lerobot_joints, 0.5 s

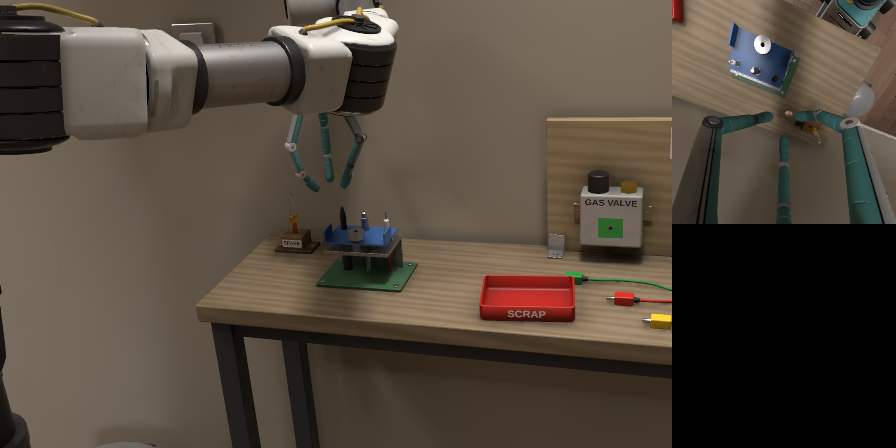R joints 79 21 -71 59 -107 96 121, 662 -72 138, 1 0 -100, -9 100 0, 40, tips 0 -26 199, 22 13 199, -23 13 200. Torso joints 420. Base. Camera -429 -867 597, 75 55 -37, 55 -83 -10
{"j1.pos": 79.4, "j2.pos": 20.5, "j3.pos": -71.4, "j4.pos": 59.5, "j5.pos": -107.1, "j6.pos": 96.3, "j7.pos": 121.1, "grip.pos": 23, "thumb_x.pos": 0.0, "thumb_y.pos": -25.8, "thumb_z.pos": 198.9, "index_x.pos": 22.5, "index_y.pos": 13.2, "index_z.pos": 199.4, "middle_x.pos": -23.1, "middle_y.pos": 13.2, "middle_z.pos": 199.7, "t1.pos": 420.0, "forward.pos": 0.0, "left.pos": 0.0, "turn_left.pos": 0.0}

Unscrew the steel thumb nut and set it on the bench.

{"j1.pos": 74.8, "j2.pos": 35.6, "j3.pos": -67.8, "j4.pos": 79.1, "j5.pos": -105.2, "j6.pos": 99.7, "j7.pos": 158.6, "grip.pos": 23, "thumb_x.pos": 0.0, "thumb_y.pos": -26.8, "thumb_z.pos": 199.9, "index_x.pos": 22.6, "index_y.pos": 13.1, "index_z.pos": 199.3, "middle_x.pos": -23.8, "middle_y.pos": 13.8, "middle_z.pos": 199.6, "t1.pos": 420.0, "forward.pos": 0.0, "left.pos": 0.0, "turn_left.pos": 0.0}
